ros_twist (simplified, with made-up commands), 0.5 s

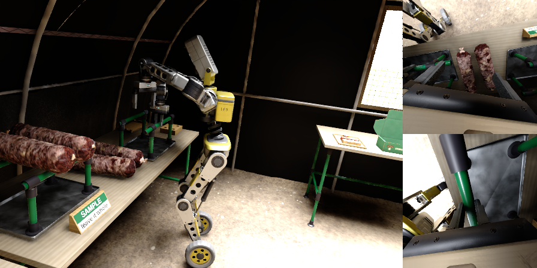R 332 59 211, 0 1 -100, 96 -28 0, 24. L 382 349 388, 0 0 -100, 64 77 0, 110. Base. Camera 146 1844 732, -5 -95 -30, -99 2 11

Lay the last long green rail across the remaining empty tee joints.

right_twist: {linear: {x: -0.014, y: -0.047, z: 0.001}, angular: {x: 0.00, y: 0.00, z: 0.00}}
right_gripper: {position: 0.015}
left_twist: {linear: {x: 0.000, y: 0.000, z: 0.000}, angular: {x: 0.00, y: 0.00, z: 0.00}}
left_gripper: {position: 0.110}
cmd_vel: {linear: {x: 0.000, y: 0.000}, angular: {z: 0.000}}
